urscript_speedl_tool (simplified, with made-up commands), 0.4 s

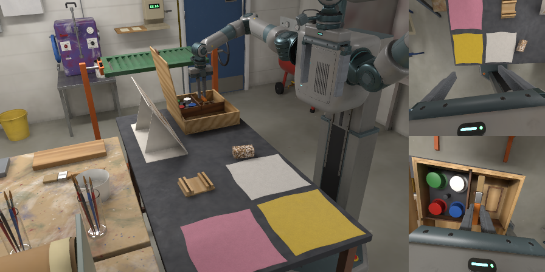R -42 695 1794, 0 100 0, 94 0 35, 19. L 330 350 952, 0 100 0, -45 0 89, 128. Base. Camera 791, -2 47 88, 100 4 0

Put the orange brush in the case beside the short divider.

right: speedl(in_tool([0.001, 0.000, 0.047, 0.00, 0.00, 0.00]), a=5)
right: rq_move(255)
left: speedl(in_tool([0.000, 0.000, 0.000, 0.00, 0.00, 0.00]), a=5)
left: rq_move(0)
set_base([0.000, 0.000, 0.000])
